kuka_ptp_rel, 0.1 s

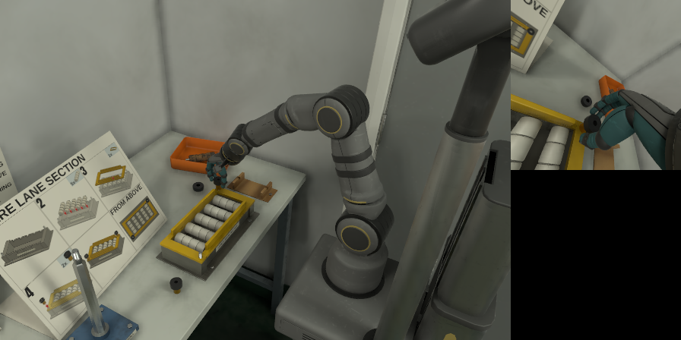R joints 4 14 -7 116 -20 15 29, 511 -94 851, -1 0 -100, 93 -37 -1, 35, tips 12 16 105, 20 63 105, 5 63 106. Torso joints 448. Base. Camera -45 705 1582, 39 -72 -58, -87 -49 3

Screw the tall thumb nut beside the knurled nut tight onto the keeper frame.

PTP_REL {A1 10.86, A2 1.60, A3 10.11, A4 -0.78, A5 7.09, A6 1.05, A7 -14.84}
GRIP(35.3)
